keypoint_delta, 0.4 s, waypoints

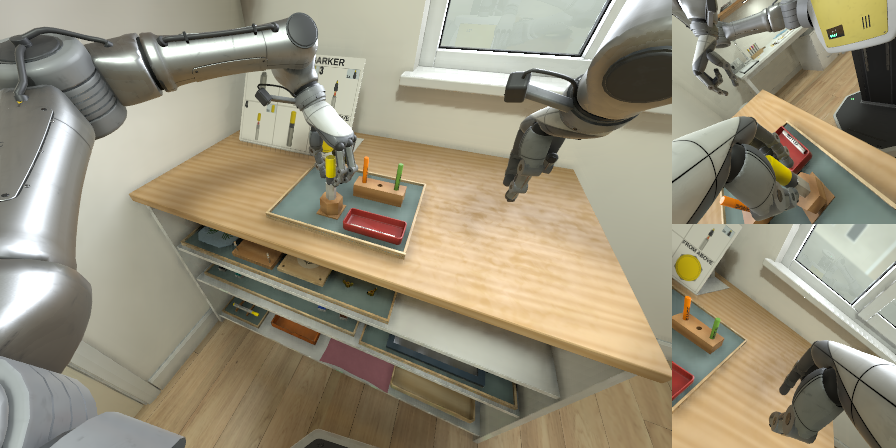R 282 233 347, 0 100 0, 39 0 92, 14, tips 15 29 134, 16 72 136, 7 47 80, -11 43 71. L -12 308 495, -1 100 0, -79 -1 61, 26, tips 15 -29 134, 26 -71 135, 7 -73 135, -11 -45 64. Base. Camera 416, 0 68 74, 100 0 0

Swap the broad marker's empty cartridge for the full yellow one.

R500500500501500504498500495t500500500i500500500m500500500r500500499 L498499500494499464511499539t500500500i500499501m500500500r500501507 B500500500
